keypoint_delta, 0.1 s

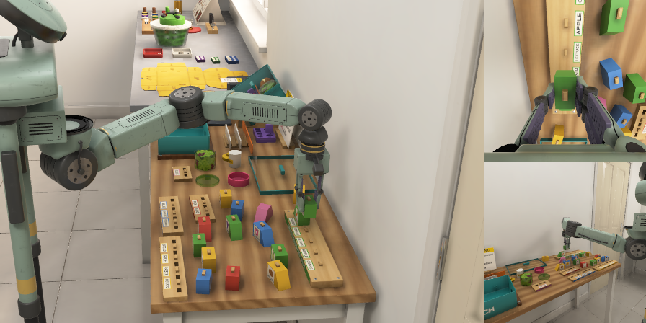R 199 819 1618, 0 100 -1, -99 0 -13, 31. Base. Camera 926, 1 40 92, 100 -3 0

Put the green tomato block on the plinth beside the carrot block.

R500502500469500496529500503 B500500500
